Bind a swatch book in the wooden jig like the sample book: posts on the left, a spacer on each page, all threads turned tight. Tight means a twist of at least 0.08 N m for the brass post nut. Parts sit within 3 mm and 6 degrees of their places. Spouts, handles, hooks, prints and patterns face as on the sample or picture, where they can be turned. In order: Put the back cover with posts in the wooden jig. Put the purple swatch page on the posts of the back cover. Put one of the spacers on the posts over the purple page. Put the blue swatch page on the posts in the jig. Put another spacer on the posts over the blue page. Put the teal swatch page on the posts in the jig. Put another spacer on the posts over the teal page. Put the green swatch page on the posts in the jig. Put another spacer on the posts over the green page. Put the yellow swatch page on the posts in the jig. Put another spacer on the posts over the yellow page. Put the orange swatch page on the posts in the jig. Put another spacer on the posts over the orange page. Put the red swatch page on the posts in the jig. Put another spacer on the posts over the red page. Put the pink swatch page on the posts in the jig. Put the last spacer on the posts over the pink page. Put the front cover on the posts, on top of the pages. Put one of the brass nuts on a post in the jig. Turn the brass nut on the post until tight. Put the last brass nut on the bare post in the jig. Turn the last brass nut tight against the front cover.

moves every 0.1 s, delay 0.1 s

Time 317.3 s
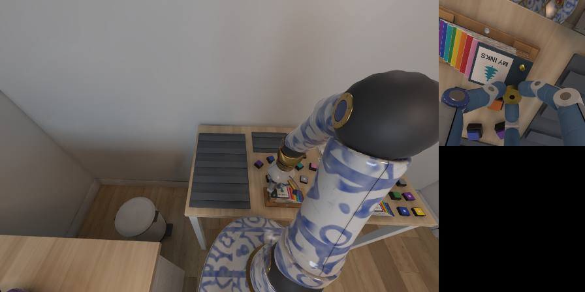C551 R556665337500600500402500518017t500484646i515508646m485509646e548534292

R500503500
R500503500i492497496
R500502500
R500501500
hold
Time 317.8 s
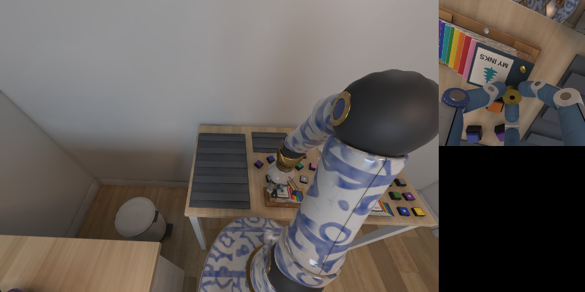C551 R556666337500600500402500518017t500484646i515509645m485509646e549535293

hold
R500501500500513500500
R500501500500535500500
R500501500500550500500
R500500500500554500500
R499501500500554500500
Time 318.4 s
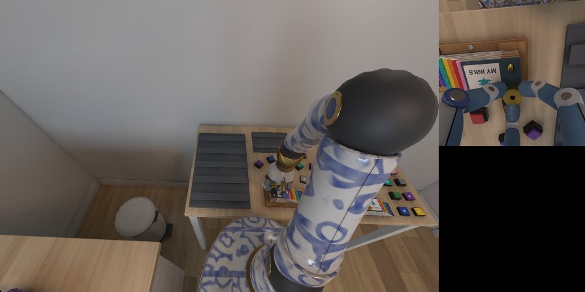C551 R556666337500600500433500574017t500484646i515509645m486509646e546535293

R500501500500555500500
R500501500500542500500
R500501500500519500500
R500500500500505500500
hold
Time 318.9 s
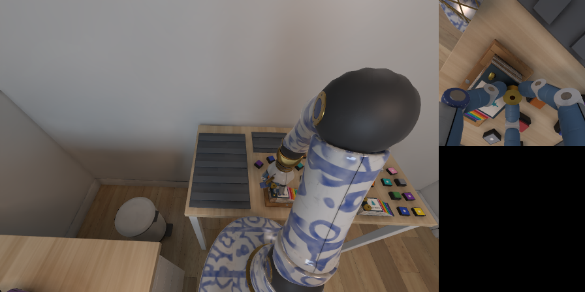C551 R555666337500600500487500599017t500484646i515509645m486509646e543535294

R500501500
Rt500503498i496499498m504497498
Rt500499500i499500500m501500500
Ri501500500m499500500
Rt500499500i501501500m499501500
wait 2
R500498500
R500495500
R500492500
